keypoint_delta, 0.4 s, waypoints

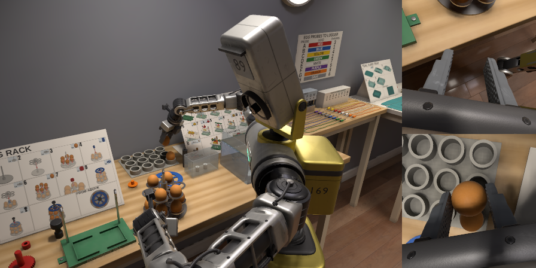R -169 624 1329, -38 88 28, 60 0 80, 42. L -114 630 714, 3 69 72, 100 0 -3, 40. Base. Camera 1617, 0 41 91, 100 0 0

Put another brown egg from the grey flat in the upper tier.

R531479460506499449454499462 L500500500
